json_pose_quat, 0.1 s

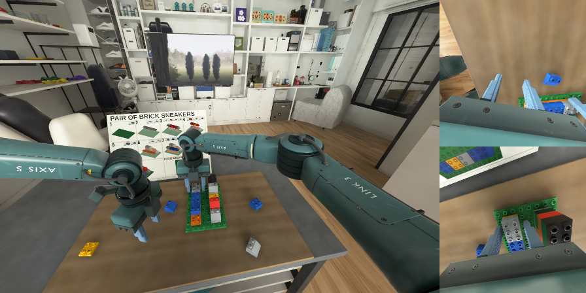R 538 14 39, 0 0 -100, -3 -100 0, 44. L 381 139 70, 0 0 -100, 94 -35 0, 44. Base. Camera 119 -14 462, 85 -13 -50, -15 -99 0
{"right": {"position": [0.538, 0.014, 0.039], "rotation": [0.001, -1.000, 0.013, -0.001], "gripper": 0.044}, "left": {"position": [0.381, 0.139, 0.070], "rotation": [0.001, 0.823, 0.568, 0.002], "gripper": 0.044}, "base": [0.000, 0.000, 0.000]}

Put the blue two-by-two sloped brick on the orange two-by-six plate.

{"right": {"position": [0.538, 0.014, 0.055], "rotation": [0.002, -1.000, 0.013, -0.002]}, "left": {"position": [0.381, 0.139, 0.068]}}
